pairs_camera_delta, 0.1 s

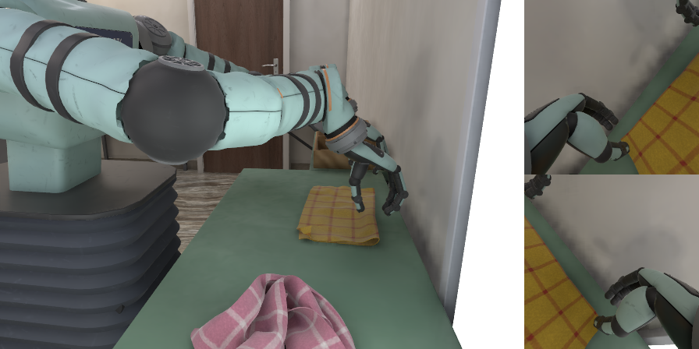R 181 51 643, 0 96 29, 100 2 -5, 28, tips 12 19 104, 18 60 105, 3 60 106. L 221 -14 850, 2 96 29, -96 -7 28, 29, tips 12 -19 104, 18 -60 105, 4 -61 105. Base. Camera 297, -1 -96 -29

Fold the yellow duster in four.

R: position x=-15 y=-2 z=+3 rotation rx=-0.1 ry=-4.2 rz=+0.1 grip=+3 thumb thumb_x=+0 thumb_y=-2 thumb_z=+0 index index_x=+0 index_y=+2 index_z=+0 middle middle_x=+0 middle_y=+2 middle_z=-1 | L: position x=-7 y=-4 z=+2 rotation rx=-0.2 ry=+6.4 rz=+1.5 grip=+5 thumb thumb_x=+0 thumb_y=+2 thumb_z=+0 index index_x=+0 index_y=-2 index_z=+0 middle middle_x=+0 middle_y=-3 middle_z=+0 | base forward=+0 left=+0 turn_left=+0.0
